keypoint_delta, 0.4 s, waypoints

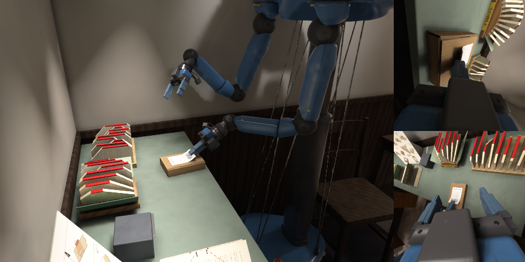R -114 390 1292, -36 66 -66, -64 33 69, 94. L -27 623 1154, -78 53 -33, -48 -85 -21, 0. Base. Camera 680, 0 41 91, 100 1 0

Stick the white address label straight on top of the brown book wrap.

R500500500 L500501500494488498506508502
